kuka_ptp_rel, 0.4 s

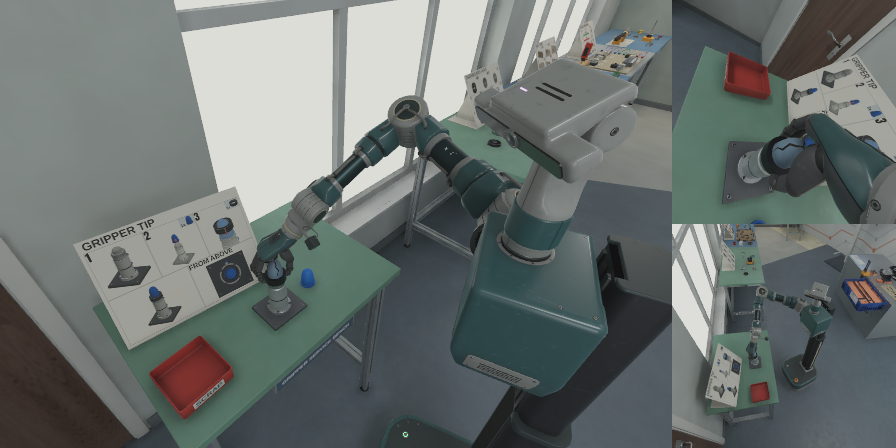R joints 109 36 -130 103 74 -26 36, 566 -51 138, 0 0 -100, 75 67 0, 50, tips 13 15 124, 23 81 125, 5 79 125, -10 43 56, -22 42 51. Torso joints 717. Base. Camera 148 474 844, 33 -71 -63, -90 -43 1

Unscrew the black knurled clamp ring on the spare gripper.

PTP_REL {A1 -11.34, A2 4.46, A3 15.35, A4 -7.74, A5 29.49, A6 -8.94, A7 -53.54}
GRIP(34.9)
SET_thumb({thumb_x 0.8, thumb_y 0.8, thumb_z -1.0})
SET_middle({middle_x 0.6, middle_y -1.0, middle_z -0.9})
SET_torso({t1 1.8})
